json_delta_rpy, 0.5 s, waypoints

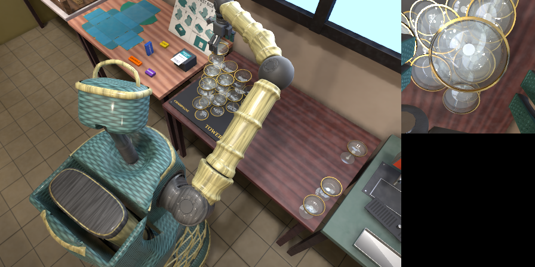R 821 145 374, 1 1 -100, 99 -17 0, 112. Base. Camera -116 -419 1279, 42 33 -85, 57 -82 -3

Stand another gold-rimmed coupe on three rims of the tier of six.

{"arm": {"position": {"x": -1.2, "y": -105.5, "z": 10.6}, "rotation": {"roll": 0.1, "pitch": 0.3, "yaw": -1.8}}, "base": {"forward": 0.1, "left": 0.0, "turn_left": 0.0}}
